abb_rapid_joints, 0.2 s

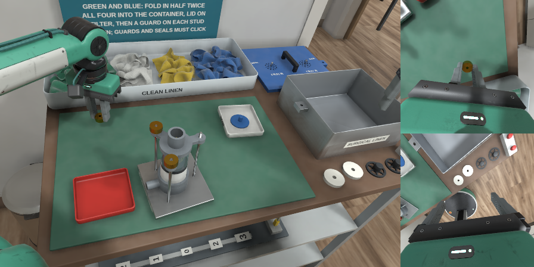R joints 107 44 -87 100 -75 102 -122, 571 -220 260, 0 0 -100, 0 -100 0, 110. L joints 89 66 -92 94 90 -86 21, 591 454 65, 0 -1 -100, 12 99 -1, 23. Torso joints 589. Base. Camera 77 190 591, 70 1 -72, 13 -98 12
T_ROB_R: MoveAbsJ [106.9,44.3,-87.2,100.2,-75.3,102.1,-122.3], vmax, fine, tool0;
T_ROB_R: g_MoveTo 110.0;
T_ROB_L: MoveAbsJ [89.0,66.3,-92.1,93.6,89.9,-86.5,20.6], vmax, fine, tool0;
T_ROB_L: g_MoveTo 23.1;
Set_torso [589.3];
Set_base [0.0,0.0,0.0];

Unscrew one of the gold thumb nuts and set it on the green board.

T_ROB_R: MoveAbsJ [107.0,44.3,-87.2,100.1,-75.3,102.1,-122.3], vmax, fine, tool0;
T_ROB_L: MoveAbsJ [87.7,66.1,-94.2,91.8,89.0,-83.1,11.1], vmax, fine, tool0;
T_ROB_L: g_MoveTo 13.1;
Set_torso [588.4];
Set_base [0.0,0.2,0.0];
